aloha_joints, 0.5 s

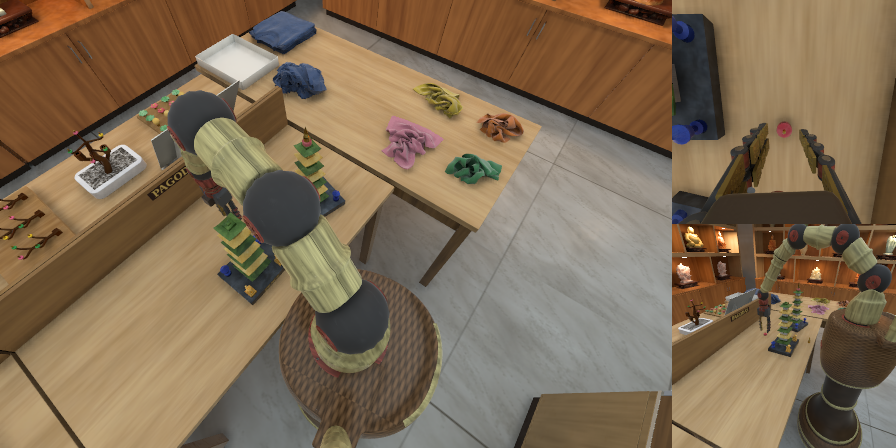R joints 22 47 30 72 0 32 -103, 626 -243 841, -1 1 -100, 99 -17 -1, 50. Torso joints 358. Base. Camera 9 128 1832, 21 -45 -87, -90 -43 0
[0.390, 0.812, 0.530, 1.250, 0.007, 0.556, -1.796, 0.38, 0.358, 0.000, 0.000, 0.000]

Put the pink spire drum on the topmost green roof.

[0.390, 0.865, 0.533, 1.216, -0.002, 0.535, -1.902, 0.38, 0.358, 0.000, 0.000, 0.000]
